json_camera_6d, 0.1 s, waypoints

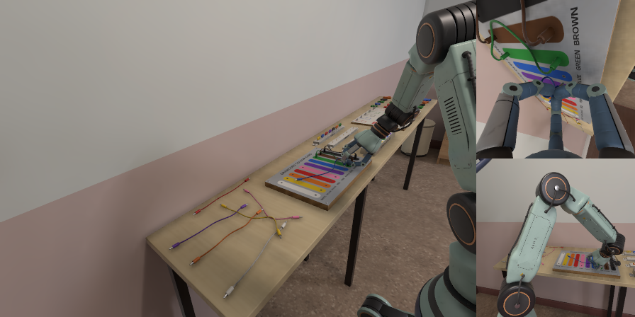R 408 15 925, -54 68 49, 4 61 -79, 2, tips 0 -10 134, 4 3 130, -10 7 134. Base. Camera 495, -9 -90 -42
{"arm": {"position": [0.408, 0.015, 0.925], "rotation": [0.840, 0.410, 0.355, 0.040, 0.607, -0.794], "gripper": 0.002, "thumb": [0.000, -0.010, 0.134], "index": [0.004, 0.003, 0.130], "middle": [-0.010, 0.007, 0.134]}, "base": [0.000, 0.000, 0.000]}

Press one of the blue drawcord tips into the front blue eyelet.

{"arm": {"position": [0.408, 0.014, 0.925], "rotation": [0.845, 0.404, 0.351, 0.039, 0.608, -0.793], "gripper": 0.000, "thumb": [0.000, -0.001, 0.128], "index": [0.002, 0.001, 0.129], "middle": [-0.002, -0.001, 0.126]}, "base": [0.000, 0.000, 0.000]}
